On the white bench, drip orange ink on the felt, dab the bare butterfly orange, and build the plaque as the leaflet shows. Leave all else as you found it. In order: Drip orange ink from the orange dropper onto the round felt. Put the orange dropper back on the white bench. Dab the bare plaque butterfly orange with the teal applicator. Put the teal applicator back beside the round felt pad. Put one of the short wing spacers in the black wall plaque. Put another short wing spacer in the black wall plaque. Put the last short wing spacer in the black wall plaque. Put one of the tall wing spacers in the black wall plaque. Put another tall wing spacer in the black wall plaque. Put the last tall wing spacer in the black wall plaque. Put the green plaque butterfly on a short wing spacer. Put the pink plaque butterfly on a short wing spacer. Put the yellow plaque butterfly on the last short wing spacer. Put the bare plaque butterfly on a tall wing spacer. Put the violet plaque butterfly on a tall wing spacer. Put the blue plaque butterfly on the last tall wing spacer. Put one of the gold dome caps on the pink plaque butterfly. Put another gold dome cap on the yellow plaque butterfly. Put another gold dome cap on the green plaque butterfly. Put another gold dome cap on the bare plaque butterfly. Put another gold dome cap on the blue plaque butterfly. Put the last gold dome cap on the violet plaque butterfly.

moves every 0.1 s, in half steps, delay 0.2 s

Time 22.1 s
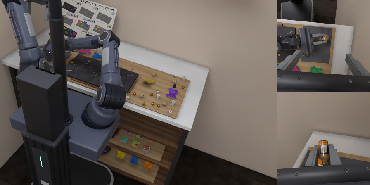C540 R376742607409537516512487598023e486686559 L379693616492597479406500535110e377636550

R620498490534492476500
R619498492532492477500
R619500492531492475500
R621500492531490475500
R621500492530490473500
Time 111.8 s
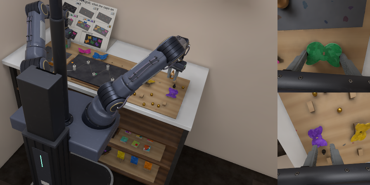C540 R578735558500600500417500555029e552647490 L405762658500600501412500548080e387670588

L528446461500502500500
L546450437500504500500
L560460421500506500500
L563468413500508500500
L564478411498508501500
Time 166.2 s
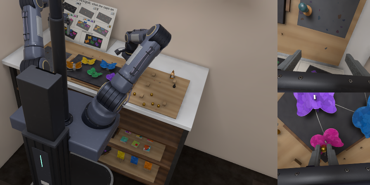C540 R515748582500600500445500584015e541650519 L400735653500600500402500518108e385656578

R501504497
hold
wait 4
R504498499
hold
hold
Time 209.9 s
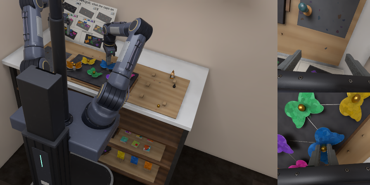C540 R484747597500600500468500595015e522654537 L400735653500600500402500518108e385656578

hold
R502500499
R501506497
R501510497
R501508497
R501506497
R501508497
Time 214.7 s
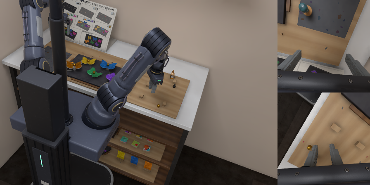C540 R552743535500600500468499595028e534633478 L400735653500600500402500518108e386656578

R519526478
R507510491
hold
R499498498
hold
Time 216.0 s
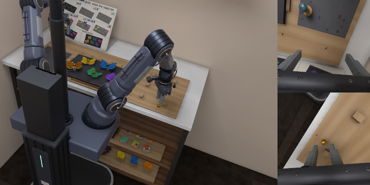C540 R561750526500600500468500595028e536635478 L400735653500600500402500518108e386656578

R502540499
R502542499
R502536499
R499524498
R499510498
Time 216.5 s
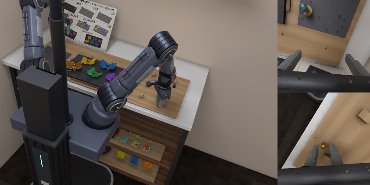C540 R562759526500600500468500595028e541638482 L400735653500600500402500518108e386656578

hold
hold
R499500498500502500472
hold
R499500498500500500500
hold
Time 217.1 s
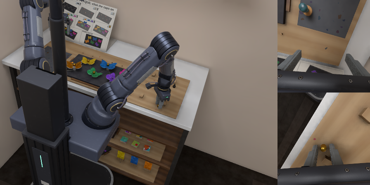C540 R562761526500600500468500595028e543639483 L400735653500600500402500518108e386656578

hold
hold
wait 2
R496476500
R487452505
R461440522
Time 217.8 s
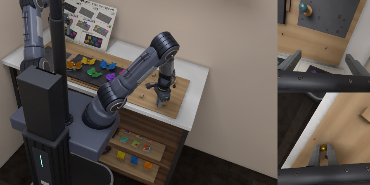C540 R562761526500600500468500595015e544639484 L400735653500600500402500518108e386656578

R435444536
R416454548
R406464551e490494506
R403476555e501502519
R403482555
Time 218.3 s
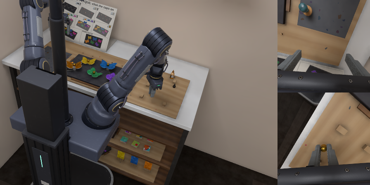C540 R547748535500600500468500595015e535634480 L400735653500600500402500518108e386656578

R403486555
R401488555
R401492555
R403496555
R403498555
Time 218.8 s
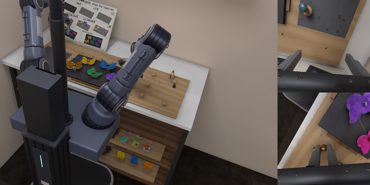C540 R522744549500600500468500595015e535635489 L400735653500600500402500518108e386656578

R405500554
R414502549e487520576
R430506540
R457514523
R481518507
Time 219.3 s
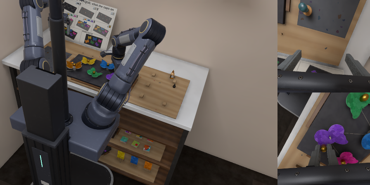C540 R497744563500600500468500595015e532638508 L400735653500600500402500518108e386656578

R497512499
hold
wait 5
R503500497
hold
R501498497
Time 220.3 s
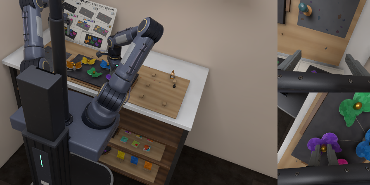C540 R493747565500600500468500595015e530641514 L400735653500600500402500518108e385656578

hold
hold
R499504498
R499508498
R501510497
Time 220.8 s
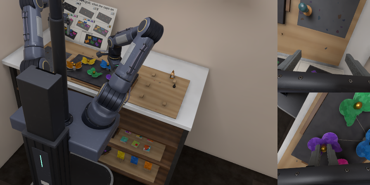C540 R494747565500600500468500595015e530641514 L400735653500600500402500518108e385656578

R501508497
R501508497
R501510497
R499510498
R499508498
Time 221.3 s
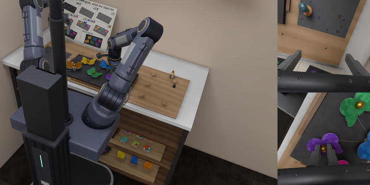C540 R494749565500600500468500595015e530641516 L400735653500600500402500518108e386656578

R499508498
R499510498500500500500
hold
hold
R499504496
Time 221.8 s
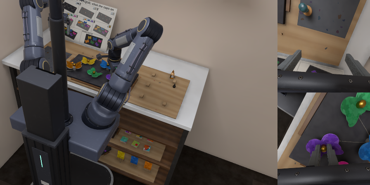C540 R494750565500600500468500595015e530642517 L400735653500600500402500518108e386656578

R499500496
R499498496
R499494496
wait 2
R499494498
R501498497
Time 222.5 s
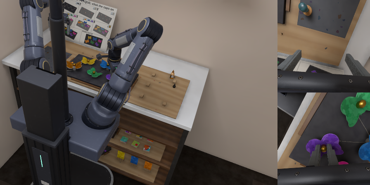C540 R494750565500600500468500595015e530642516 L400735653500600500402500518108e385656578

hold
hold
hold
R501498497500500500510
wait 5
R501490497
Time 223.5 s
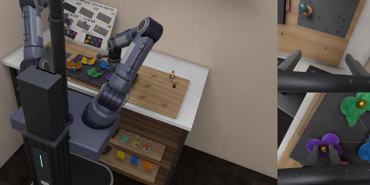C540 R494750565500600500468500595025e530642516 L400735653500600500402500518108e385656578

R507468495
R522450489500500500510
R550442474
R576448464500500500522
R594458455
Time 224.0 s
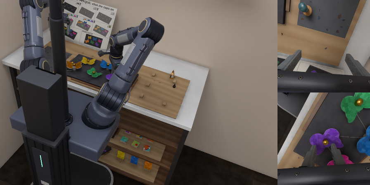C540 R497743564500600500468500595035e531639511 L400735653500600500402500518108e386656578

R598472453500500500530
R600480453
R598486453500500500531
R598490453
R602490452499500498517
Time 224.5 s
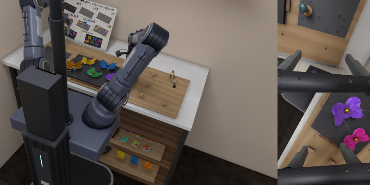C540 R522734553500600501468499595085e533634489 L400735653500600500402500518108e386656578

R598494453
R590494456
R571496466
R547496477
R522498489
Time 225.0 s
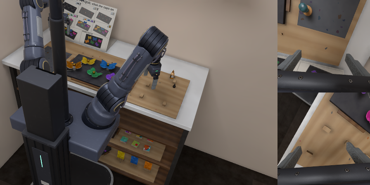C540 R545733543500600500468500595110e531632478 L400735653500600500402500518108e386656578

hold
R499500498
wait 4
R497500499
hold
hold
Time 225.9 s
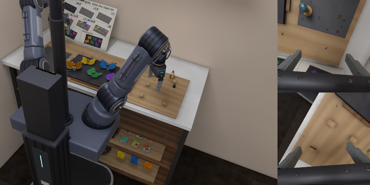C540 R551732540500600500468500595110e530632477 L400735653500600500402500518108e386656578

hold
hold
hold
hold
hold
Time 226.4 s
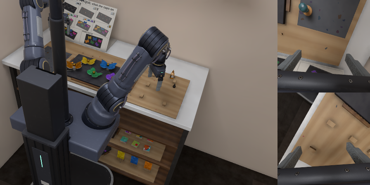C540 R551733540500600500468500595110e530632477 L400735653500600500402500518108e386656578

hold
hold
hold
hold
hold
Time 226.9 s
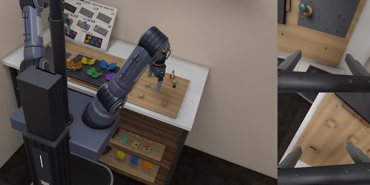C540 R551733540500600500468500595110e530632477 L400735653500600500402500518108e386656578

done
